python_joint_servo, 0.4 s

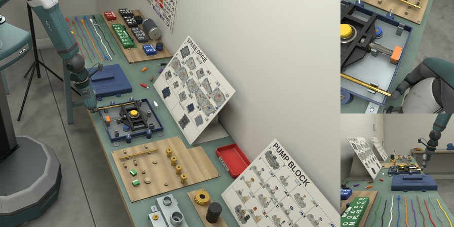R joints -8 35 118 10 65, 536 107 43, -9 54 -84, 59 -65 -48, 6, tips 15 32 124, 16 62 125, 6 44 74. Torso joints 677. Base. Camera 1240 -863 1109, -26 70 -67, 88 45 12
arm.servo_j([-0.146, 0.618, 2.059, 0.172, 1.138])
arm.gripper.move(0.006)
arm.move_thumb(0.015, 0.032, 0.124)
arm.move_index(0.016, 0.062, 0.125)
arm.move_middle(0.006, 0.044, 0.074)
torso.move(0.677)
base.move(0.000, 0.000, 0.000)

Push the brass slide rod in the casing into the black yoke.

arm.servo_j([-0.153, 0.624, 2.046, 0.179, 1.137])
